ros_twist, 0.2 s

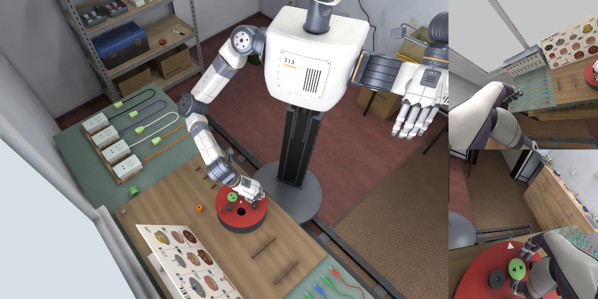R 412 -57 107, 0 0 -100, -30 96 0, 43, tips 15 16 124, 24 74 126, 7 74 126, -10 42 56, -22 42 51. L 250 300 568, 0 0 -100, -100 0 0, 96, tips 15 12 123, 21 -106 124, 4 -106 125, -13 -107 122, -28 -104 102. Base. Camera 908 164 1177, -49 -32 -81, -46 89 -7

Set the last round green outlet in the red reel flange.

right_twist: {linear: {x: 0.003, y: -0.002, z: 0.074}, angular: {x: 0.00, y: 0.00, z: 0.00}}
right_gripper: {position: 0.049}
right_thumb: {thumb_x: 0.000, thumb_y: 0.006, thumb_z: 0.000}
right_index: {index_x: 0.000, index_y: 0.000, index_z: 0.000}
right_middle: {middle_x: 0.000, middle_y: 0.000, middle_z: 0.000}
right_ring: {ring_x: 0.000, ring_y: -0.007, ring_z: 0.022}
right_little: {little_x: -0.003, little_y: -0.004, little_z: 0.015}
left_twist: {linear: {x: 0.000, y: 0.000, z: 0.000}, angular: {x: 0.00, y: 0.00, z: 0.00}}
left_gripper: {position: 0.096}
left_thumb: {thumb_x: 0.000, thumb_y: 0.000, thumb_z: 0.000}
left_index: {index_x: 0.000, index_y: 0.000, index_z: 0.000}
left_middle: {middle_x: 0.000, middle_y: 0.000, middle_z: 0.000}
left_ring: {ring_x: 0.000, ring_y: 0.000, ring_z: 0.000}
left_little: {little_x: 0.000, little_y: 0.000, little_z: 0.000}
cmd_vel: {linear: {x: 0.000, y: 0.000}, angular: {z: 0.00}}
